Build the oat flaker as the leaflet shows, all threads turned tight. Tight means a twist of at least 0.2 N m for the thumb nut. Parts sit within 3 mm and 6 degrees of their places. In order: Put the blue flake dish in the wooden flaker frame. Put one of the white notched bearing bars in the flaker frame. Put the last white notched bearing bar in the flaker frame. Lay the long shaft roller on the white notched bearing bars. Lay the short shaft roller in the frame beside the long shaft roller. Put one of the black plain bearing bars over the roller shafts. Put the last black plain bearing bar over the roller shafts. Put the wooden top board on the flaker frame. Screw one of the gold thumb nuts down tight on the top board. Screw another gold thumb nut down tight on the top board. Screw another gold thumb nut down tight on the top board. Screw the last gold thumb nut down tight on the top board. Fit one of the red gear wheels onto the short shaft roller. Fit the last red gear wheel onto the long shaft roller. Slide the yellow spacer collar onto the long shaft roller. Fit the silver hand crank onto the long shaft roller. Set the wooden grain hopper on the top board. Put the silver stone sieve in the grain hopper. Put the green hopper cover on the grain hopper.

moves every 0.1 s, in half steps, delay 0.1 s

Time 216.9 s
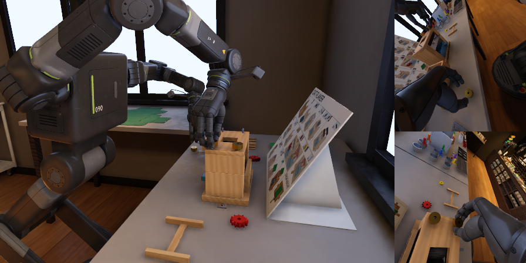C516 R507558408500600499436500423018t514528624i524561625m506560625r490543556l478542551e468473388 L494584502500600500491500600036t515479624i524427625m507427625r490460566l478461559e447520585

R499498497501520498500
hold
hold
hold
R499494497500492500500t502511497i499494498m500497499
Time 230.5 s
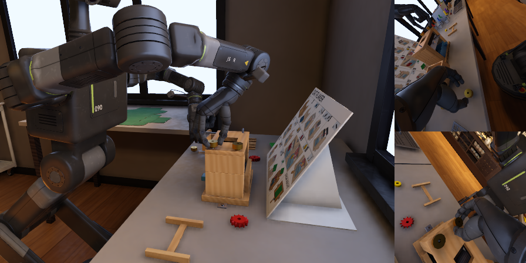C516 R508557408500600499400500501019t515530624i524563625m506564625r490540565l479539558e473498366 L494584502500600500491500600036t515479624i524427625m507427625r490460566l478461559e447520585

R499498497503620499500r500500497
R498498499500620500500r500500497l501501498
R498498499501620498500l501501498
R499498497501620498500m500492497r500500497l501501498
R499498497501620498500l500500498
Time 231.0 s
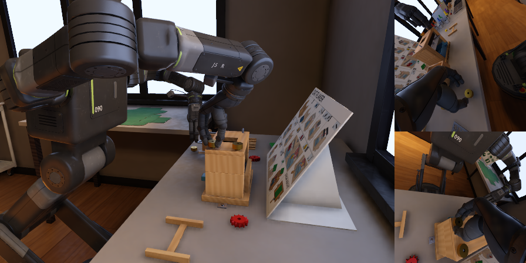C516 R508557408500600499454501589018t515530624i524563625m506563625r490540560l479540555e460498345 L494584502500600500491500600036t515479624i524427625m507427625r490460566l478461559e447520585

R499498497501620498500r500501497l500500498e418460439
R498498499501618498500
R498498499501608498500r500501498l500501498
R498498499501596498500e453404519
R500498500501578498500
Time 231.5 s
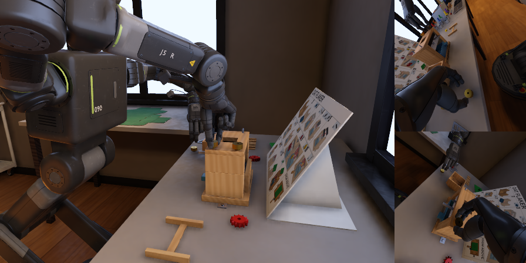C516 R507557408500600500549500587018t515530624i524563625m506563625r490541557l478541552e443482338 L494584502500600500491500600036t515479624i524427625m507427625r490460566l478461559e447520585

R500498500500558500500m500493497r499501499l500501499
R500498500500542500500
R499498497500536500500e494432564
R499498497500536500500t502516495r500502499e495450550
R499498497500536500500e497470532
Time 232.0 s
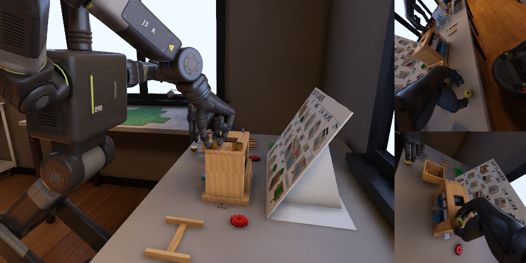C516 R507557408500600500580500560018t515530624i524563625m506563625r490542556l478542551e440463352 L494584503500600500491500600036t515479624i524427625m507427625r490460566l478461559e447520585

R499498497500536500500e500482522
R499498497500542500500e503490514
R498498499500548500500e507508497
R499498497500552500500e513526482
R499498497501552498500e519532479
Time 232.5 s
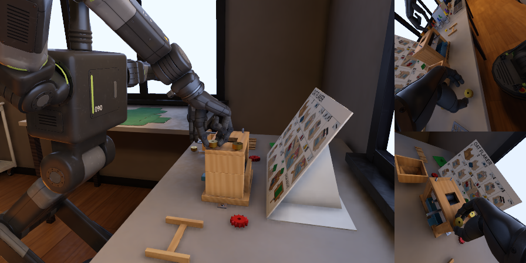C516 R507557408500600500597500526018t514530624i524563625m506564625r490543555l478542551e441463353 L494584502500600500491500600036t515479624i524427625m507427625r490460566l478461559e447520585

R499498497501558498500
R501498498500582500500
R501498498500606500500e557500566
R501498498500620500500
R501498498500622500500e570526568
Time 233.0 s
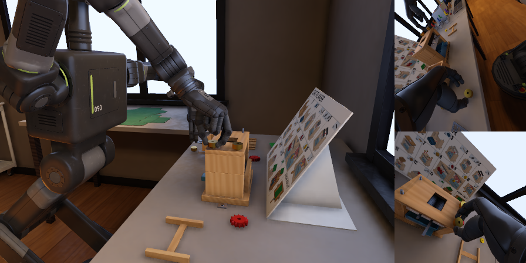C516 R507557408500600500587500451018t514530624i524562625m506563625r490543555l478542551e452465363 L494584503500600500491500600036t515479624i524427625m507427625r490460566l478461559e447520585

R501498498500624500500e579560545
R499498497500622500500e570564539
R499498497500622500500
R498498499500622500500t504517495e539524559
R498498499502622501500e531520553
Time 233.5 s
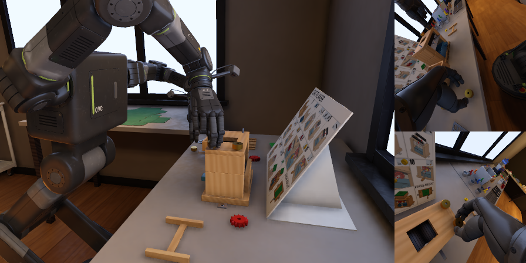C516 R508557408501600500497500400018t514530624i524562625m506563625r490543555l478542551e467476376 L494584502500600500491500600036t515479624i524427625m507427625r490460566l478461559e447520585

R498498499502616501500e519508550
R497500498502596501500e502476572
R498498499500572500500e488458584
R498496499499540497500e489470558
hold
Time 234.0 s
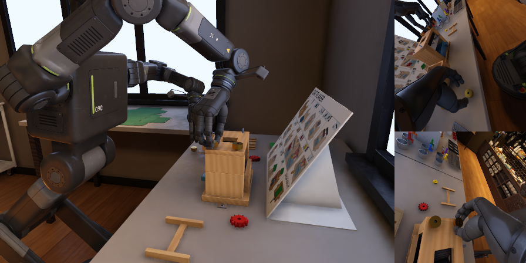C516 R508557408500600499430499429018t515530624i524563625m506564625r490543555l478542551e468472392 L494584503500600500491500600036t515479624i524427625m507427625r490460566l478461559e447520585

R499498497
hold
Rt503515496m500493498
R498496499500494500500t502507498i499495499m500497499
R498494499502488501500t500499500i500501500m500500499
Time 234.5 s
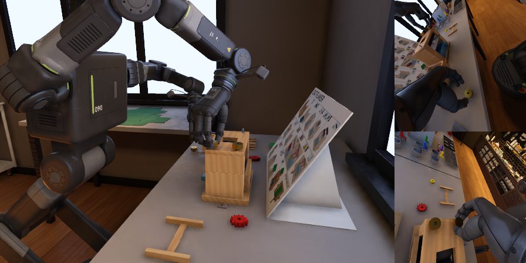C516 R508557408500600499430500429019t515530624i524563626m506564626r490543555l478542551e468472392 L494584502500600500491500600036t515479624i524427625m507427625r490460566l478461559e447520585

R498494499502470501500m500501500e500502483
R498496499500446500500t499499500i500501500m500501500e501510460
R497498498500420500500t500498500i500502500m500502500e498510447
R498498499500398500500t500497500i500503500m500503500
R498498499500386500500t499497500e482496441
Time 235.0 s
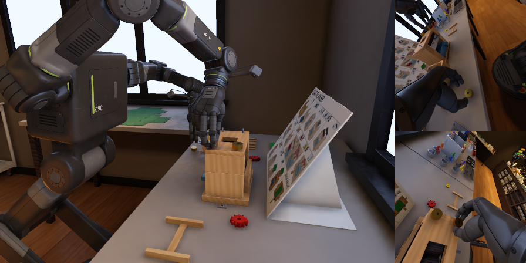C516 R508557408500600500478500402025t515526624i524566626m506567626r490543555l478542551e466472382 L494584502500600500491500600036t515479624i524427625m507427625r490460566l478461559e447520585

R496498499500384500500e482512417
R497500498500382500500t500499500i500502500r500498504l500498503
R499498497501382498500l500499503
R501496498501382498500r500498507l501498506
R498498499500382500500r500500504l501499503e444512405
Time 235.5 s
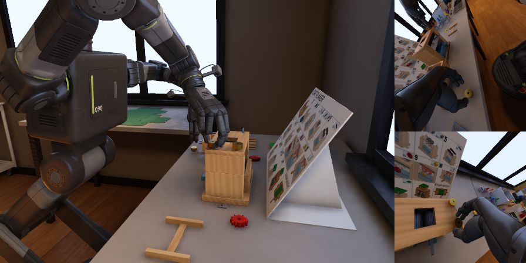C516 R508557408500600500574501432029t515525624i524569626m506568626r490541560l478541554e458474360 L494584502500600500491500600036t515479624i524427625m507427625r490460566l478461559e447520585

R498500499500382500500m501500500r500500502
R498500496500382500500r500500502l500500502e433532403
R498500496501392498500
R499498497501410498500r500500502
R502500497500420500500r500500502l500500502e467524460
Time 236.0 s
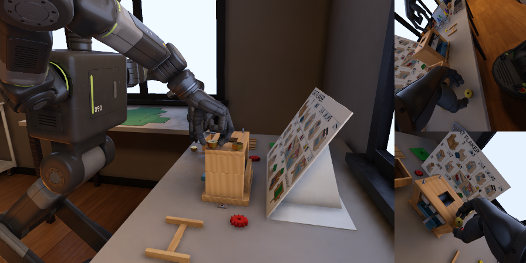C516 R507557408500600500597500523029t515525624i524569626m507568626r490541564l478540558e444481339 L494584502500600500491500600036t515479624i524427625m507427625r490460566l478461559e447520585

R502498497500426500500
R502498497501428498500e489544470
R501498498500430500500r500499501l501499501e502576465
R499500497500428500500e514606466
R499500497500420500500e525614481
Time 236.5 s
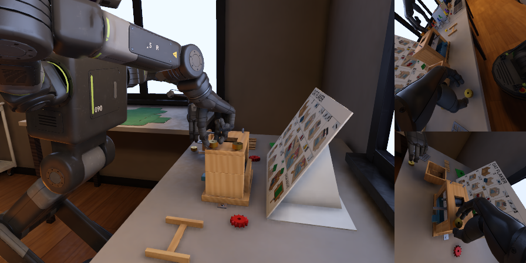C516 R507556408500600499564500577029t515525624i524569626m507568626r490540566l479539560e443496331 L494584502500600500491500600036t515479624i524427625m507427625r490460566l478461559e447520585

R501500496500412500500e537614499
R499500497500402500500e551594521
R498500499500392500500
R499498502500384500500
R499498502500380500500e578510573
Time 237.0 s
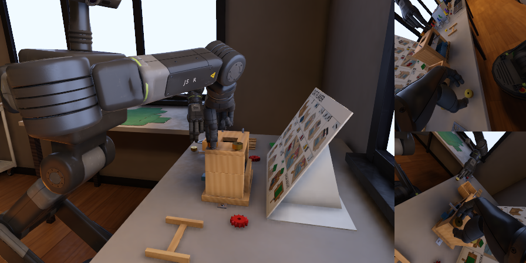C516 R508557407500600500481500598029t515525624i524569626m507568626r490540566l479539560e456517337 L494584502500600500491500600036t515479624i524427625m507427625r490460566l478461559e447520585

R500498500500380500500e577490582
R500498500498380499500
R500498500497380498500e559468587
R498498499497380498500e549428590
R499496497497382498500e534410584
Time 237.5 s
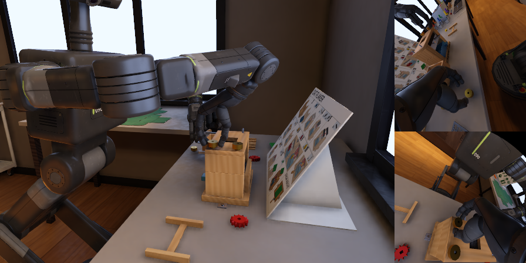C516 R508557408500600501405500531029t515525624i524569626m507568626r490540566l479539560e472510358 L494584502500600500491500600036t515479624i524427625m507427625r490460566l478461559e447520585

R498498496498382499500e524420578
R497502498497392501500e513448558
R499500497497414501500e506462541
R499498497500444500500
R498498499500472500500
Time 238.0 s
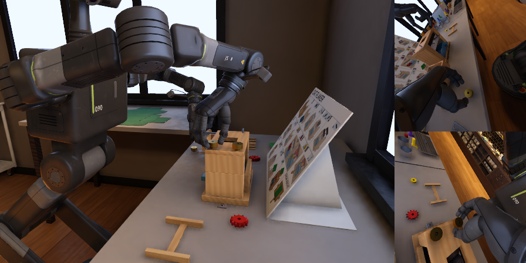C516 R508557408500600500413500450029t515525624i524569626m507568626r490540566l479539560e475497371 L494584502500600500491500600036t515479624i524427625m507427625r490460566l478461559e447520585

hold
hold
R498498499
R498498499501502498500t500502501i500496500m500496500
R498498499501506498500t500504501i500494500m500494500
R497498498501516498500t500505500i500494500m500494500
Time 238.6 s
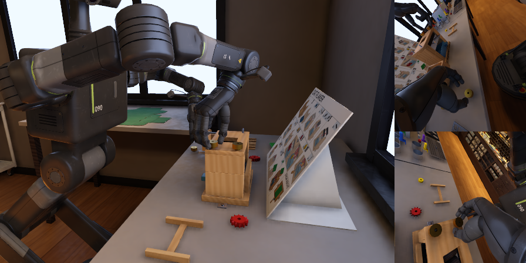C516 R508557408500600500415500448025t515526625i524566626m507566626r490540566l479539560e475497371 L494584502500600500491500600036t515479624i524427625m507427625r490460566l478461559e447520585

R497498498500534500500t500506500i500493500m500499500
R498498499500556500500t500502499i499498499m500498499e496506488
R499500497500584500500t502508498i499496499m499495498r500500499l500501499
R499500497501604498500t503513496i498494498m499492497r500500497l500500497e482504456
R499498497501614498500i499493498l501500497
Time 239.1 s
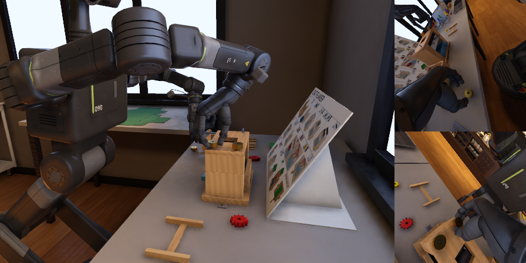C516 R508557408500600500400500504020t514529624i524564626m506564626r490540565l479539559e473499365 L494584502500600500491500600036t515479624i524427625m507427625r490460566l478461559e447520585

R498498499501618498500t503514496i499492497m500492497r500500497l501500497e460494428
R498498499503618499500t503515496i498491497r500500497l501501497
R498498496503616499500t502517495i498490497m500491497r500500497e438504411
R498498496501618498500r500500497l500500498
R497498498501618498500r500500497l500500498e424484423 Le499500502
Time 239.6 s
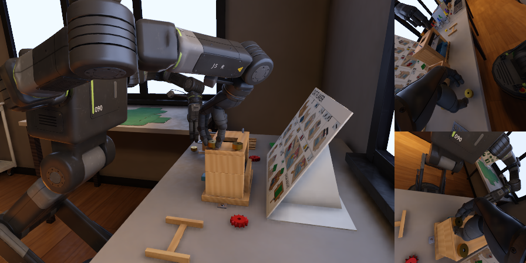C516 R508557408500600499453501588019t514530624i524563626m507563626r490540560l479540555e460499345 L494584502500600500491500600036t515479624i524427625m507427625r490460566l478461559e447520585

R498498499501620498500l500500498
R498498499501616498500e423446457
R498498499501606498500r500501498l500501498
R498498499501598498500e450406512
R498498499501582498500
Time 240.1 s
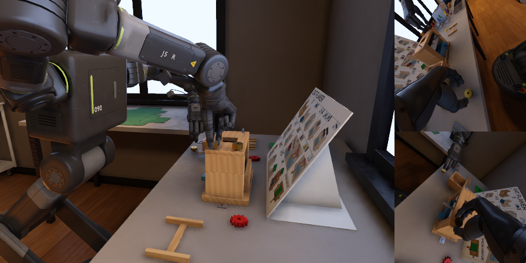C516 R508557408500600499548501588018t514530624i524563626m507563626r490541557l479541552e443484337 L494584502500600500491500600036t515479624i524427625m507427625r490460566l478461559e447520585

R498498499501560498500r499501499l500501499e481404555
R500498500503544499500
R498498499500538500500
R498498499500536500500t503517495r500502499e496442558
R498498499500538500500e498468535
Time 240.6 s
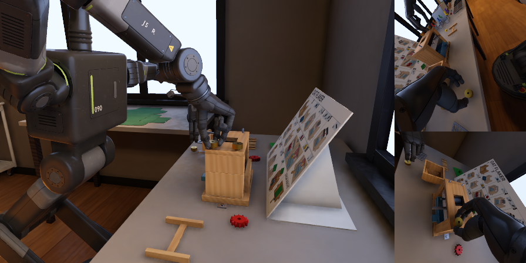C516 R507557408501600500580500560019t514530624i524563626m507563626r490542556l478542551e440463352 L494584502500600500491500600036t515479624i524427625m507427625r490460566l478461559e447520585

R498498499502538501500e499486519
R498498499502544501500e504494512
R498498499500550500500e508512491
R498498499500552500500e515526479
R500498500501552498500e521532480
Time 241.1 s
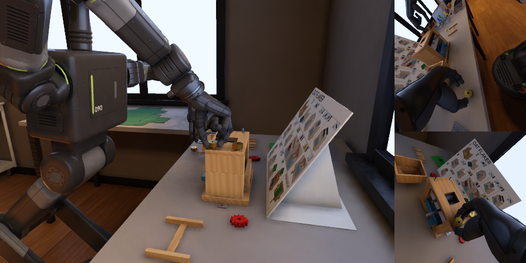C516 R507557408500600500597500525019t514530624i524563626m507563626r490543556l478542551e441464352 L494584502500600500491500600036t515479624i524427625m507427625r490460566l478461559e447520585

R500498500501568498500e536538491
R500498500500592500500e556538514
R500498500502610501500
R500498500500618500500
R500498500500618500500
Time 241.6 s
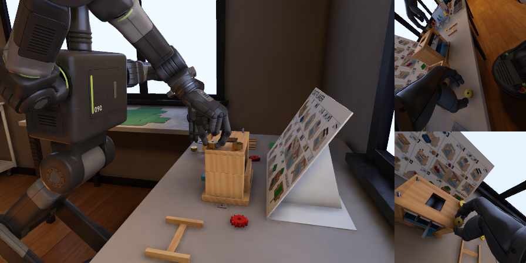C516 R507557408501600500584500446019t514529624i524563626m507562626r490543556l478542551e454469360 L494584502500600500491500600036t515479624i524427625m507427625r490460566l478461559e447520585

R500498500500618500500e567538561
R501498498502620501500
R501498498502618501500
R501498498500620500500e538524558
R500498500502618501500
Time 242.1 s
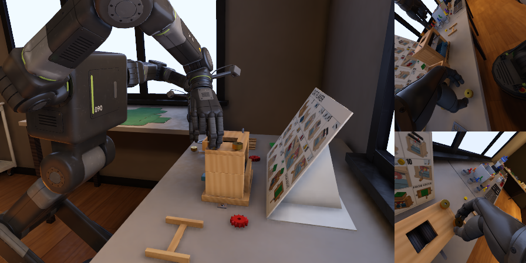C516 R507557408501600500495500400019t513529624i524562625m506562626r490543556l478542551e468477375 L494584502500600500491500600036t515479624i524427625m507427625r490460566l478461559e447520585

R500498500502606501500e519512542
R498500499502586501500e499472568
R501498498502558501500e489456572
R501496498503530499500t505518494
hold
